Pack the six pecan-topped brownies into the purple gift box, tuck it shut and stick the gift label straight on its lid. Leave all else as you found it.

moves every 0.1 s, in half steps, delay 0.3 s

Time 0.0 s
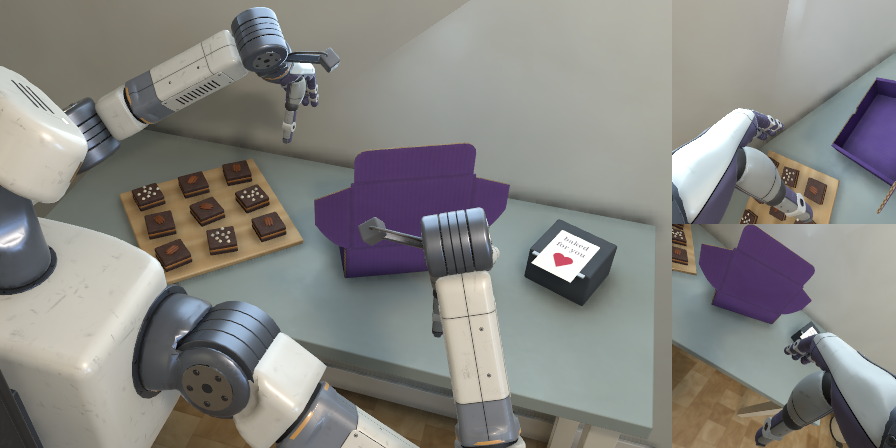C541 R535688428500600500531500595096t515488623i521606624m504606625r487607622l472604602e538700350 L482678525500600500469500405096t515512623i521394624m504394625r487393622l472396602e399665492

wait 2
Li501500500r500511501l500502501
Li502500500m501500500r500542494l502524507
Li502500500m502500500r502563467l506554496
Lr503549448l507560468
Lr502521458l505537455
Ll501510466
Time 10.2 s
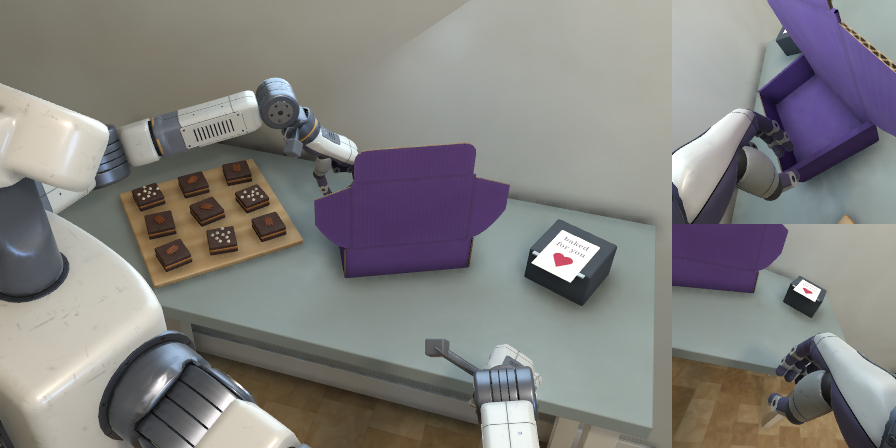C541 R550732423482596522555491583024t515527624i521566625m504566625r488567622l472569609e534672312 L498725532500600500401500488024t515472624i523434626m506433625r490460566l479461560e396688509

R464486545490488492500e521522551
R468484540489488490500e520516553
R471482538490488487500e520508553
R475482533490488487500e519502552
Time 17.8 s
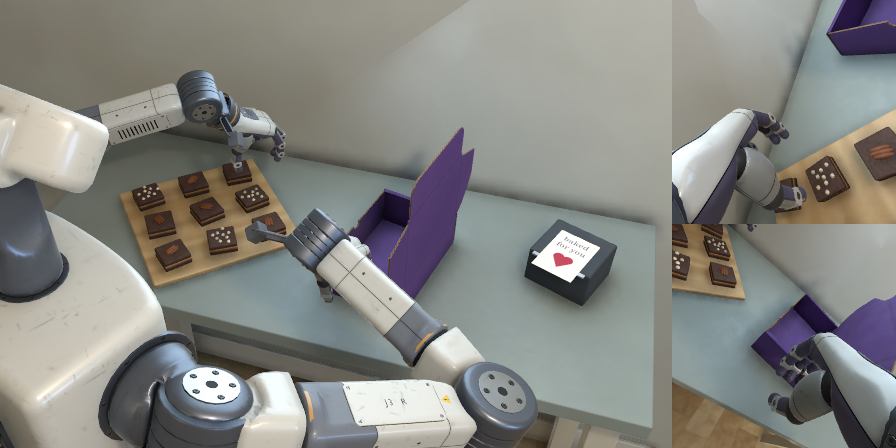C541 R495724470500600500531500595024t515527624i521566625m504566625r488567622l472569609e541690382 L456724559492598517413502450067t515494625i524413625m507412625r490460566l478461560e363687510

R520510562 L464538554505520504500
R511506526
R504502502502500499500 L498502501
hold
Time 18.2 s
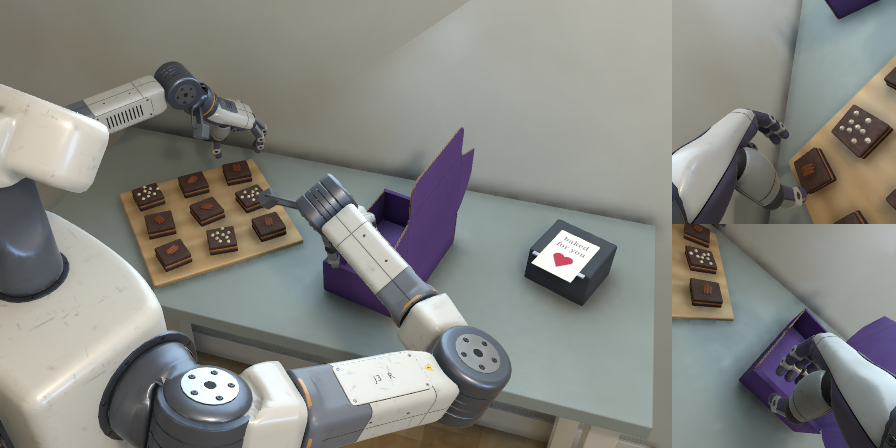C541 R499725490500600499531501595024t515527624i521566625m504566625r488567622l472569609e536689395 L444731576492597524405500468067t515494625i524413625m507412625r490460566l478461560e359686510

hold
hold
hold
R500500500 L500500500
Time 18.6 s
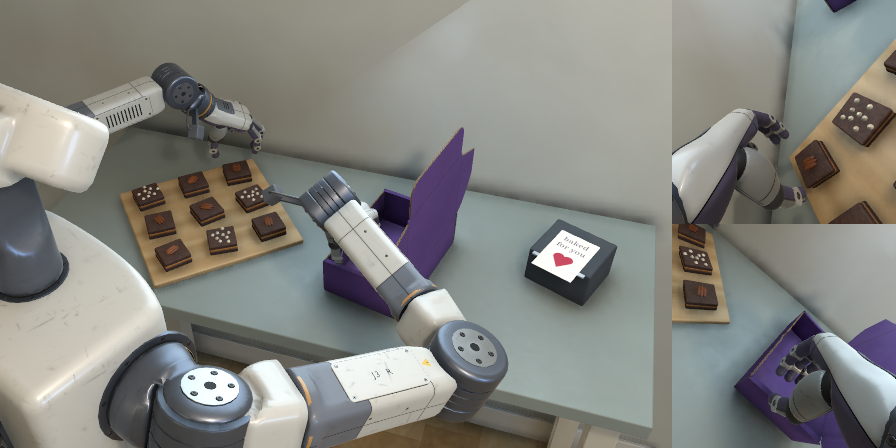C541 R500725491500600500531500595024t515527624i521566625m504566625r488567622l472569609e535689397 L443732577492597525405500470067t515494625i524413625m507412625r490460566l478461560e360686510

R500500500 L500500500
hold
hold
R500526500500514500500t500503500i500498500m500499500r500498500l500498500
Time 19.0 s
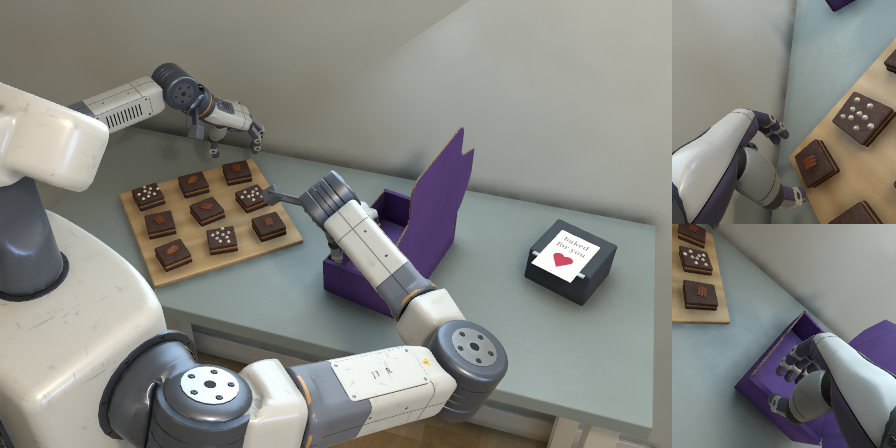C541 R500725492500600500531500595024t515527624i521566625m504566625r488567622l472569609e535689397 L443732578492597524405500470067t515494625i524413625m507412625r490460566l478461560e360686510

R501550497500528500500t500508498i500495499m500497499
R500568496500526500500t500503499i500498499m500498499
R500558500500512500500t500499500i500501500m500499500
R500544500m500501501
R500526500t500501501i500497500m500496500r500494500l500495500
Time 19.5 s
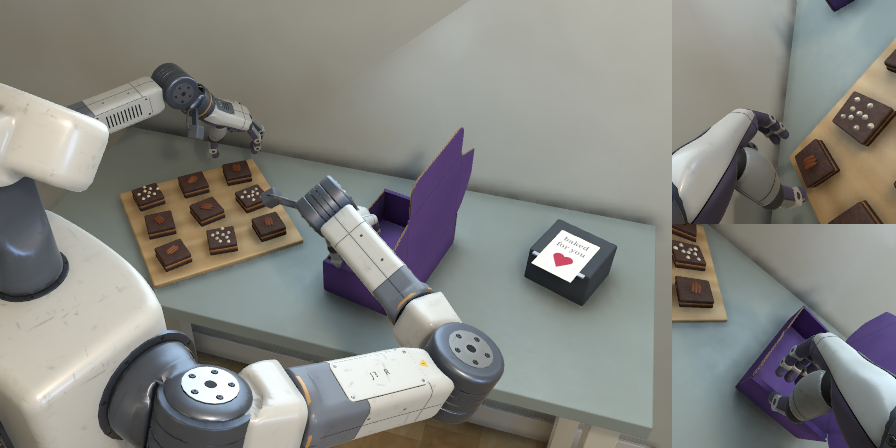C541 R500730491500600500539500592019t515531624i521564625m504565625r488566622l472568609e534691398 L443732578492597524405500470067t515494625i524413625m507412625r490460566l478461560e360686510

R500512500i500496500m500495500
Rt500503500i500496500m500495500r500494500l500495500
Rt500504500i500496500m500495500r500494500l500495500
Ri500496500m500495500r500494500l500495500
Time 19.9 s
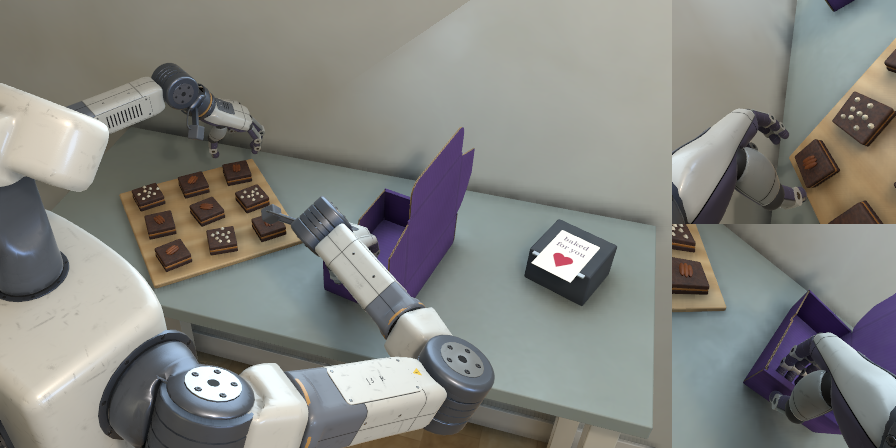C541 R500738491500600500544500590018t515530624i521564625m504563625r488564622l472566609e532696397 L443733578492597524405500470067t515494625i524413625m507412625r490460566l478461560e360686510

Rt500504500i500496500m500495500r500494500l500495500
Rt500499500i500495500m500499500r500495500l500495500
Rt500504499i500499500m500499499r500498499
Rt501511496i500497498m500498498r500497499
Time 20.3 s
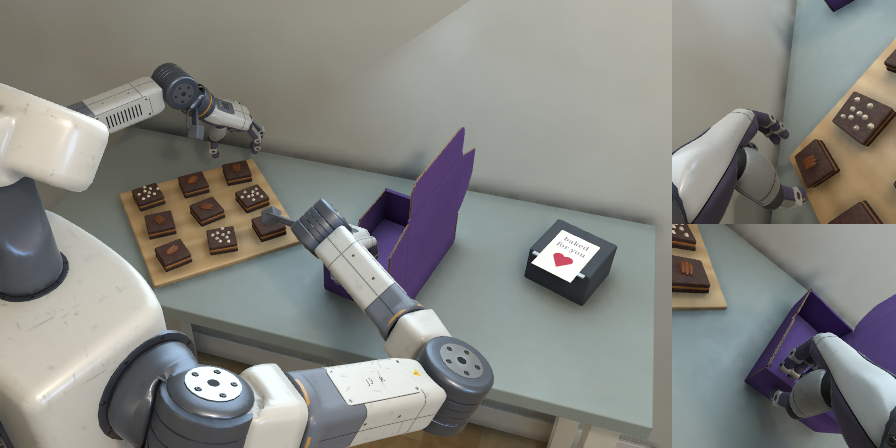C541 R500739491500600500544500590008t515534624i521558625m504557625r487555622l472559609e532696397 L443732578492597524405500470067t515494625i524413625m507412625r490460566l478461560e360686510

Rt501518494i499495497m500496498l501499500
R502500499500498500500t501518494i499493497r501497499
R506500490500490500500m500495498r501496498
R514498480500476500500i500492497
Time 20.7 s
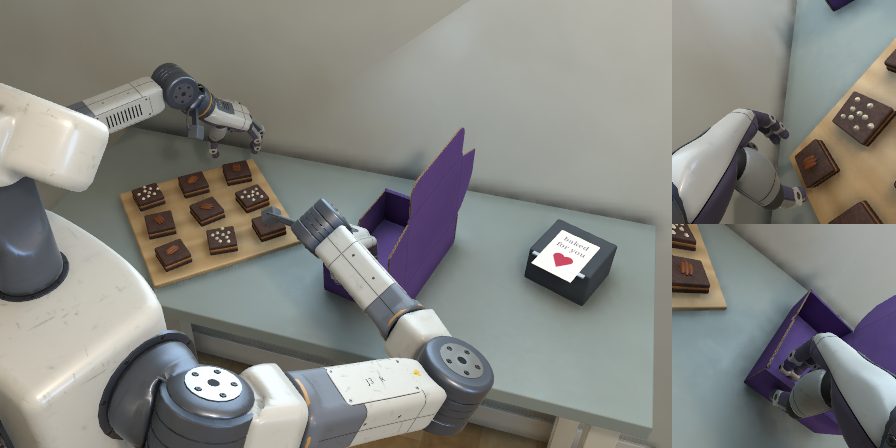C541 R500739491500600500544500590007t516534624i521556625m504555625r487553622l472554609e532696397 L443732578492597524405500470067t515494625i524413625m507412625r490460566l478461560e360686510

R526498466500460500500t501515495
R537500460500448500500e543474431
R543500458500440500500
R546500464500438500500r500499500
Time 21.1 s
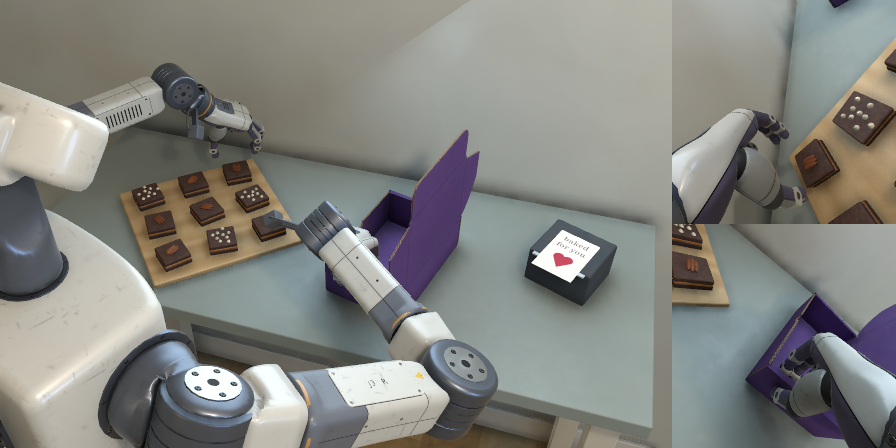C541 R500739490500600500537500593005t516536624i521557625m503555625r487552622l473553609e533696395 L443733578492597524405500470067t515494625i524413625m507412625r490460566l478461560e360686510

R550500471498438501500
R553500476498438501500t498515495i499490497m501498499
R555500484500438500500
R556500488501438502500
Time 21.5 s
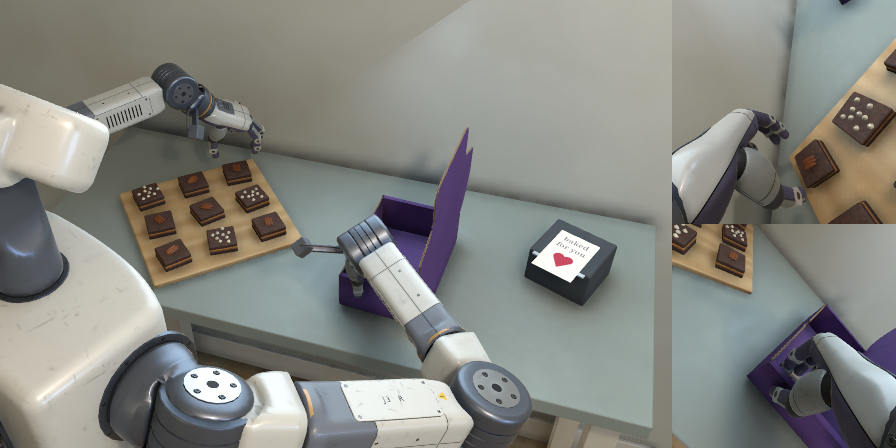C541 R508739482501600500501500600004t518537624i521558625m504554625r488550621l473553609e541690382 L443732578492597524405500470067t515494625i524413625m507412625r490460566l478461560e360686510

R556500497500438500500t497514495i500489496m500497499
R555500502500438500500
R553500511500436500500
R549502515500438500500
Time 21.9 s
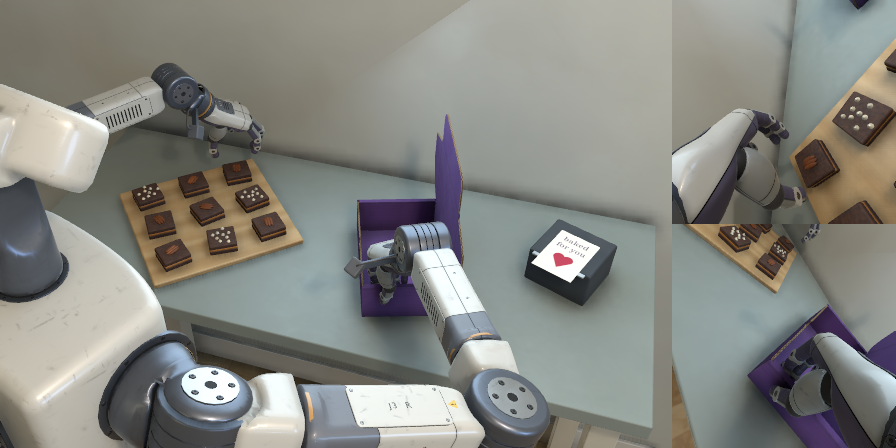C541 R518739478500600500462501592004t517537624i520558626m504554625r488550621l473553609e544687377 L443732578492597524405500470067t515494625i524413625m507412625r490460566l478461560e360686510

R548500523500436500500
R543500526499438498500
R536500525499448498500t496514494
R526500520499462498500
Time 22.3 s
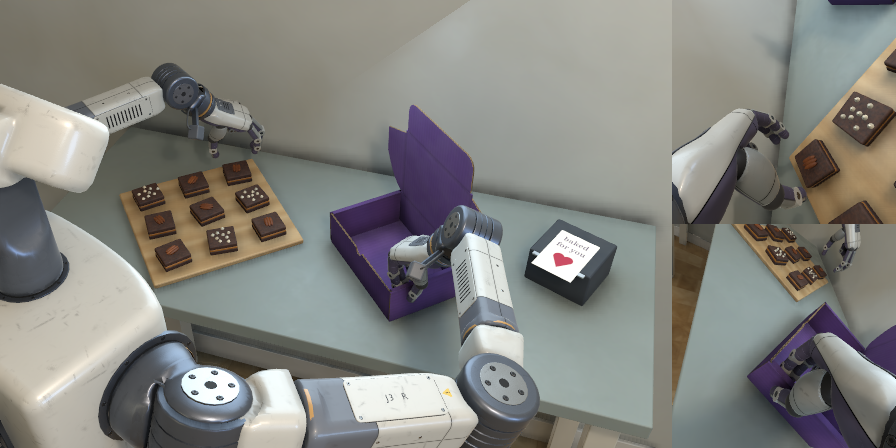C541 R529739480500600500429500570004t517537624i520558625m504554625r488550621l473553609e541687385 L443732578492597525405500470067t515494625i524413625m507412625r490460566l478461560e360686510

R514500512500478500500
hold
hold
hold
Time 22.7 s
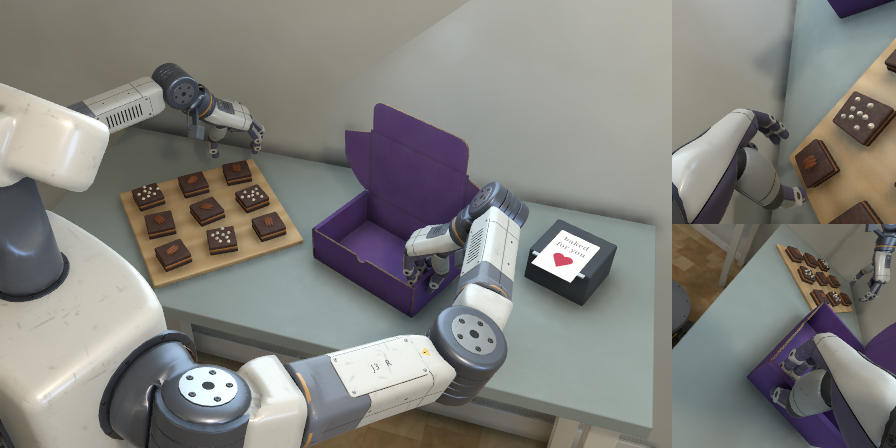C541 R536739484500600500409500541005t516536624i520558625m504554625r488550621l473553609e534685402 L443733578492597524405500470067t515494625i524413625m507412625r490460566l478461560e360686510

hold
R501500497500490500500
R500500496500478500500
R499500494500470500500
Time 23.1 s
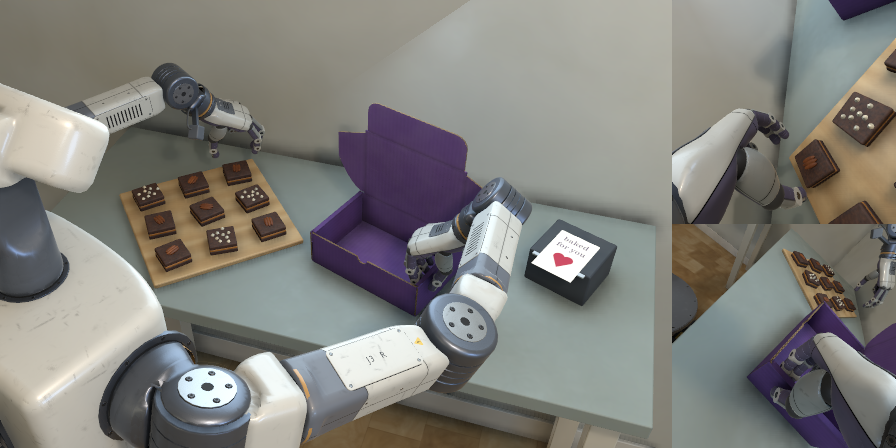C541 R536739485500600500407500538005t516536624i520558625m504554625r488550621l473553609e532684404 L443732578492597524405500470067t515494625i524413625m507412625r490460566l478461560e360686510

R498500497499472498500
R498500497499482498500
hold
R501500497500498500500
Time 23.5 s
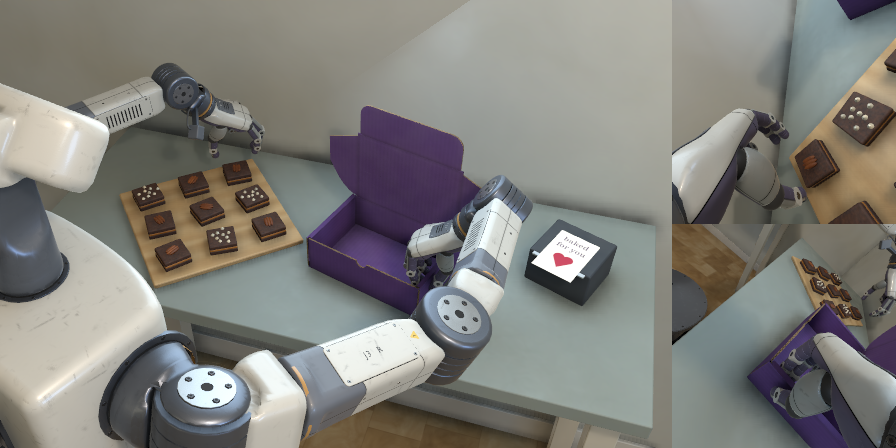C541 R536739484499600500404499527005t516536624i520557625m504554625r487550621l473553609e530683408 L443732578492597524405500470067t515494625i524413625m507412625r490460566l478461560e360686510

R500500500
hold
hold
Rt496510497i500493498m500498499 L500530500t500496500i500503500m500502500
